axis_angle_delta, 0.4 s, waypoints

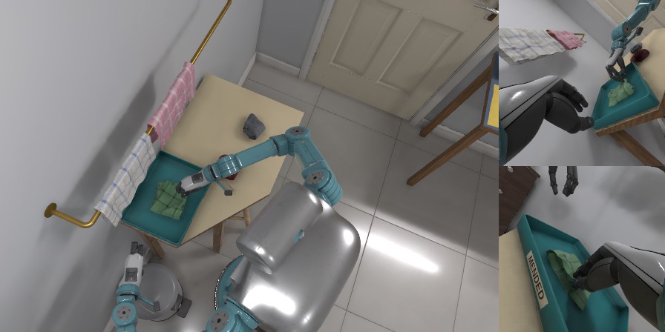R 488 -51 843, 24 29 -93, 58 72 37, 0, tips 14 37 126, 21 50 126, 4 49 126. L 451 220 935, 40 -41 -82, -46 68 -57, 22, tips 15 -28 124, 21 -65 125, 4 -65 125. Base. Camera 122 270 2213, 16 -38 -91, -82 -57 10

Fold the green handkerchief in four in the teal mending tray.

right position: -0.8 -0.7 -0.2; rotation: 0.01 0.01 -1.00 5.1; thumb: 0.2 1.5 -0.5; index: -0.1 -1.0 -0.4; middle: 0.0 -0.3 -0.2
left thumb: 0.0 0.0 0.0; index: 0.0 -0.1 0.0; middle: 0.0 -0.1 0.0
base: 0.0 0.0 0.0
